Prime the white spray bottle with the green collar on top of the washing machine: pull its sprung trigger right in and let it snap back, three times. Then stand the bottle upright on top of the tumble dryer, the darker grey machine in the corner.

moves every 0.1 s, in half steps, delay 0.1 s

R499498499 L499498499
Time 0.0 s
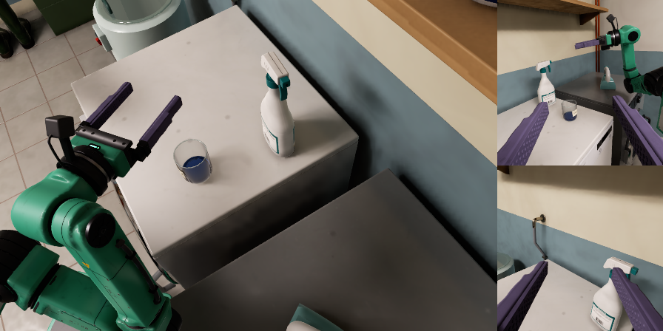C558 R451617359540515591592499460080e440674279 L346627399592507461461496408080e263672377

R504502501499506501500
R514510508496514504500
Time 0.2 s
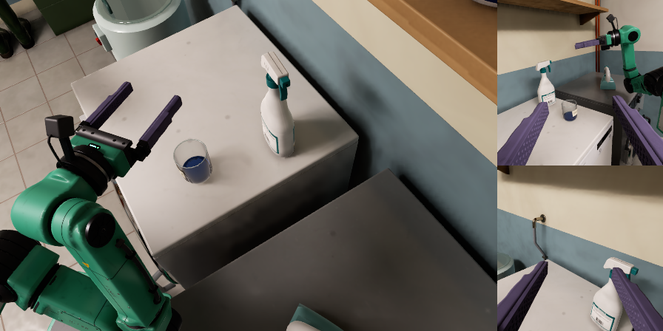C558 R451617359541515590591499459080e441673279 L346627399592507461461496408080e263672378

R524516515493520507500
R530520521490526510500
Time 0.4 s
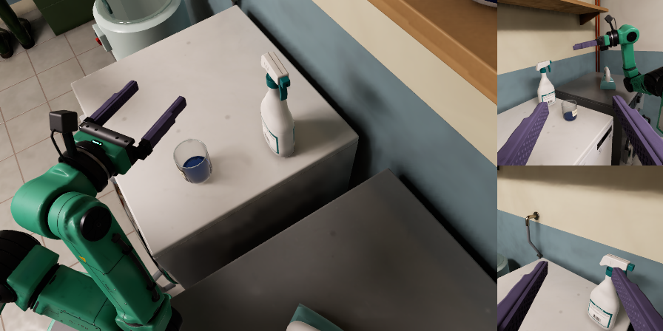C558 R454619361547519586588500452080e442671278 L346627399592507461461496408080e263672378

R533520521490532510500
R533520521489532511500
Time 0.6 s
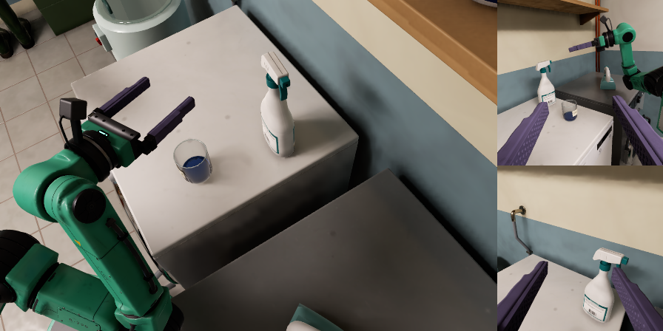C558 R457621363553523582584501445080e442669279 L346627399592507461461496408080e263672378

R531520517489532511500
R530520515489532511500
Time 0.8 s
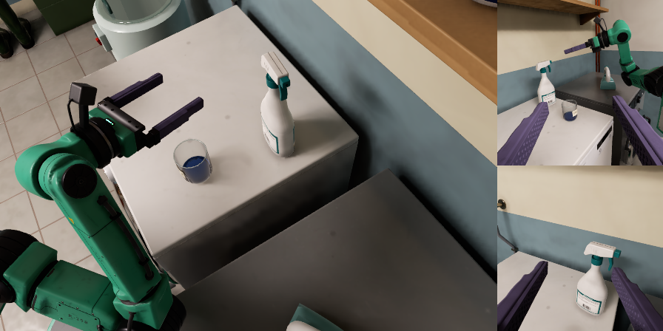C558 R461624366563530572575503433080e446661281 L346627399592507461461496408080e263672378

R528520514490532510500
R526518514490532510500
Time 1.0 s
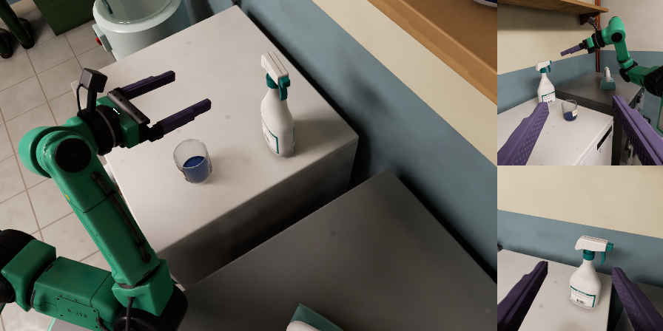C558 R465626367570535563566503425080e447655283 L346627399592507461461496408080e263672378

R526518511489532511500
R524516510489532511500
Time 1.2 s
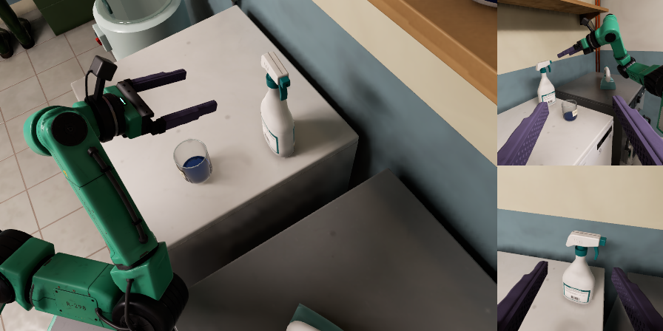C558 R468629369575541553557502418080e448649287 L346627399592507461461496408080e263672378

R524516510490532510500
R523518511490530510500
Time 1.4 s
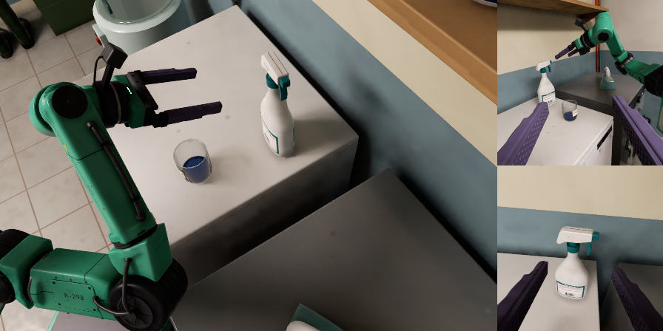C558 R471630370579545542546501411080e449643290 L346627399592507461461496408080e263672378

R530522518492522509500
R544528529
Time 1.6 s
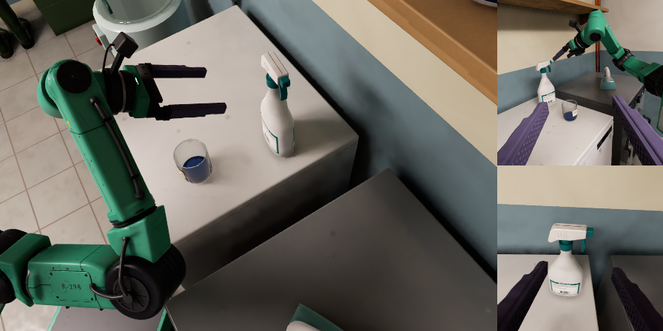C558 R473632371580549534539500408080e449641292 L346627399592507461461496408080e263672378

R547530532
R540526522
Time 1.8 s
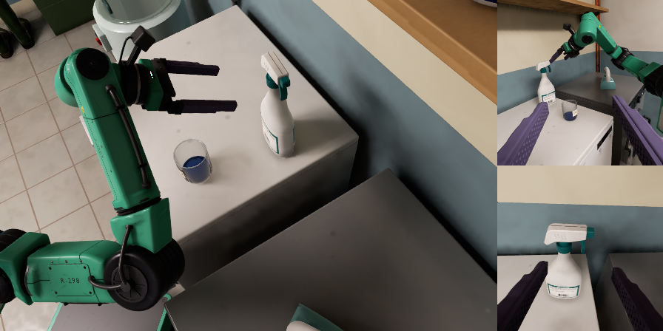C558 R479636376580550531537499407080e449639295 L346627399592507461461496408080e263672378

R523514511
R509504503
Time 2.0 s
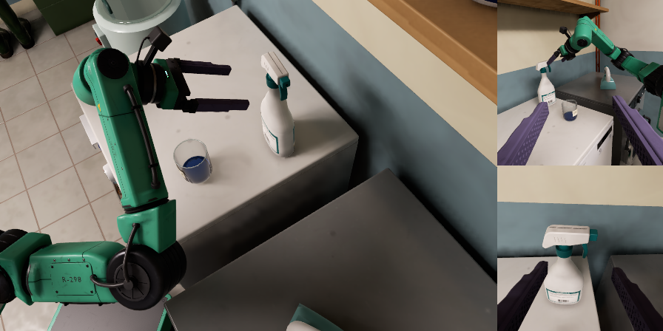C558 R482639377580550532537499407080e449640295 L346627399592507461461496408080e263672378

hold
L497500497
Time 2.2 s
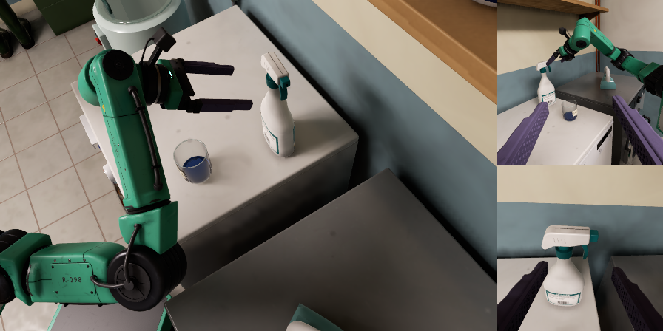C558 R483639377580550532537499407080e449640295 L346627399592507461461496408080e263672378

hold
hold
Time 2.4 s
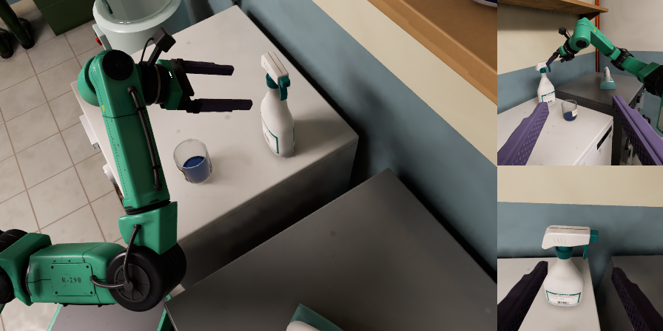C558 R482639377580550532538499407080e449640295 L346627399592507461461496408080e263672377

hold
R497496497
hold
R497496497
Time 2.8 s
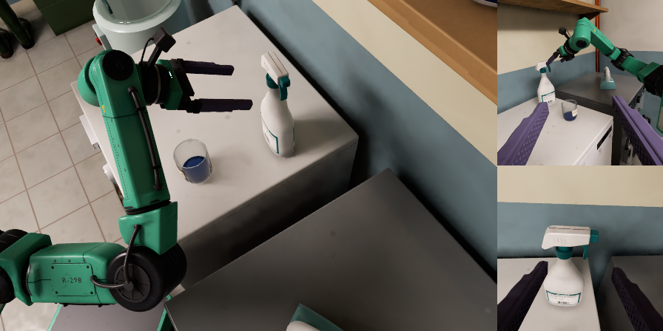C558 R482638377580550532538499407080e449640295 L346627399592507461461496408080e263672377

hold
hold
R510512510
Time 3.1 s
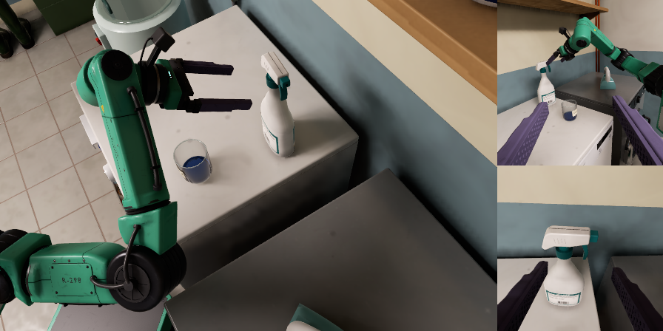C558 R482638377580550532538499407080e449640295 L346627399592507461461496408080e263672377

R524528521
R536542532
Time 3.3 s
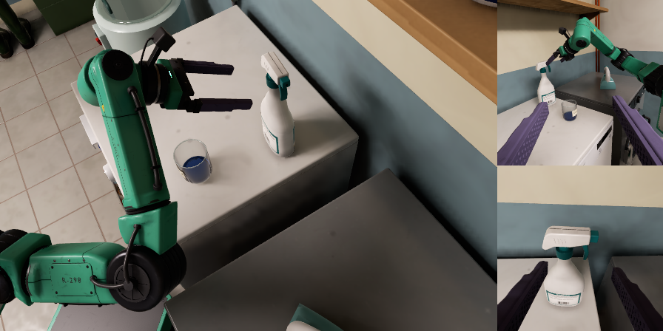C558 R484640379580550532537500407080e449640295 L346627399592507461461496408080e263672377

R543548536
R548546533
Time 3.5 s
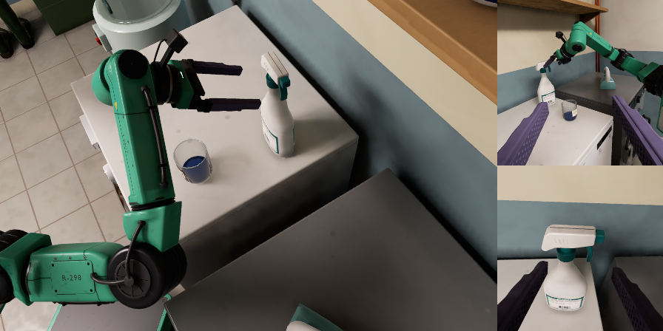C558 R488645383580550532537499407080e449640296 L346627399592507461461496408080e263672377

R551540528
R547532521503500500500
